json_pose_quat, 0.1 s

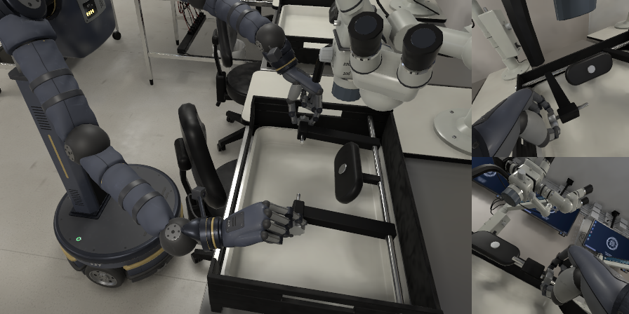R 712 -483 121, 88 19 -44, 44 0 90, 16, tips 16 26 124, 15 68 126, 7 45 63, -10 42 56, -22 42 51. L 717 -135 124, 1 -34 -94, -100 0 -1, 16, tips 15 -26 124, 16 -68 125, 6 -45 63, -10 -42 56, -22 -42 51. Camera 675 -926 698, -13 73 -67, 99 17 0
{"right": {"position": [0.712, -0.483, 0.121], "rotation": [0.314, 0.562, 0.634, 0.429], "gripper": 0.016, "thumb": [0.016, 0.026, 0.124], "index": [0.015, 0.068, 0.126], "middle": [0.007, 0.045, 0.063], "ring": [-0.010, 0.042, 0.056], "little": [-0.022, 0.042, 0.051]}, "left": {"position": [0.717, -0.135, 0.124], "rotation": [0.118, 0.697, -0.695, 0.126], "gripper": 0.016, "thumb": [0.015, -0.026, 0.124], "index": [0.016, -0.068, 0.125], "middle": [0.006, -0.045, 0.063], "ring": [-0.010, -0.042, 0.056], "little": [-0.022, -0.042, 0.051]}}

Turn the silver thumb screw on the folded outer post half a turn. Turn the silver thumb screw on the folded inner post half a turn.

{"right": {"rotation": [0.315, 0.561, 0.633, 0.430], "gripper": 0.000, "thumb": [0.016, 0.040, 0.120], "index": [0.018, 0.052, 0.120], "ring": [-0.011, 0.042, 0.056], "little": [-0.021, 0.042, 0.052]}, "left": {"position": [0.715, -0.135, 0.124], "rotation": [0.121, 0.697, -0.696, 0.124], "gripper": 0.001, "thumb": [0.017, -0.042, 0.120], "index": [0.017, -0.053, 0.121], "ring": [-0.010, -0.043, 0.056]}}
